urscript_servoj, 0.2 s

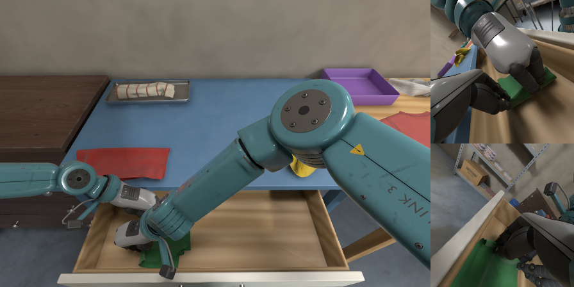R joints 100 -17 -132 90 37 -19 67, 325 189 712, 0 4 -100, 7 100 4, 1, tips 14 33 126, 20 50 125, 5 49 127. L joints 92 56 -121 108 110 -25 -58, 406 184 711, 0 -3 -100, -8 100 -3, 0, tips 15 -38 125, 23 -51 126, 3 -50 126. Torso joints 219. Base. Head 0 49. Camera 184 0 1269, 66 0 -75, 0 -100 0
servoj([1.7410, -0.3022, -2.2955, 1.5750, 0.6410, -0.3343, 1.1746]) # right
rq_move(252) # right
set_thumb([0.014, 0.033, 0.126]) # right
set_index([0.020, 0.050, 0.125]) # right
set_middle([0.005, 0.049, 0.127]) # right
servoj([1.6008, 0.9786, -2.1045, 1.8873, 1.9160, -0.4336, -1.0107]) # left
rq_move(255) # left
set_thumb([0.015, -0.038, 0.125]) # left
set_index([0.023, -0.051, 0.126]) # left
set_middle([0.003, -0.050, 0.126]) # left
set_torso([0.219])
set_base([0.000, 0.000, 0.0000])
set_head([0.0016, 0.8503])

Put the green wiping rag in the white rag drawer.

servoj([1.6892, -0.3438, -2.2909, 1.4844, 0.7189, -0.3275, 1.0802]) # right
rq_move(255) # right
set_thumb([0.017, 0.053, 0.119]) # right
set_index([0.020, 0.040, 0.121]) # right
set_middle([0.005, 0.041, 0.123]) # right
servoj([1.5549, 1.0104, -2.0742, 1.8542, 1.9674, -0.4545, -1.1114]) # left
set_thumb([0.017, -0.056, 0.118]) # left
set_index([0.020, -0.039, 0.121]) # left
set_middle([0.004, -0.044, 0.123]) # left
